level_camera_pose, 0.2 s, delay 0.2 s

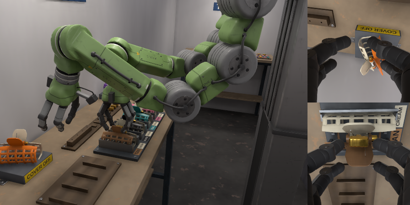R -111 384 783, 0 100 0, 97 0 -25, 36, tips 18 -26 146, 18 26 146, -18 29 147, -18 -29 147. L -259 314 656, -29 92 25, -25 17 -95, 20, tips 19 18 147, 18 -18 147, -18 -40 147, -18 41 147. Base. Camera 1333, 2 35 94, 100 -4 0
R472596446500600500597500475036t500500500i500500500m500500500r500500500 L435578414471592525475517405020t500500500i500500500m500500500r500500500 B500500500

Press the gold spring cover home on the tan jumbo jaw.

R472593446500600500597500474037t500499500
